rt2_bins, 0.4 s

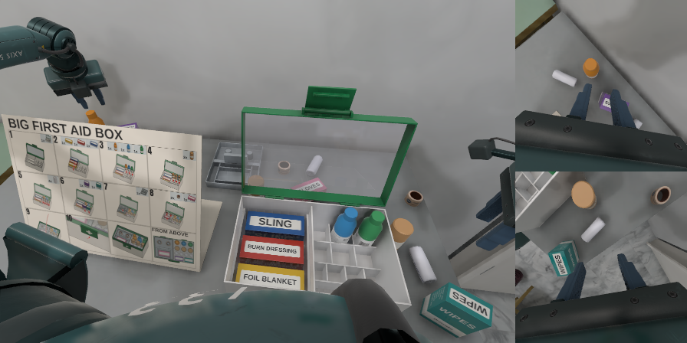R 452 -262 172, 0 0 -100, 98 -17 0, 53. L 507 666 185, 27 34 -90, 76 -65 -2, 32. Base. Head 21 47. Camera 103 29 554, 64 24 -73, 36 -93 0

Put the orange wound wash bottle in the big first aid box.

0 128 128 128 128 128 128 132 133 160 122 130 125 132 182 128 128 128 128 128
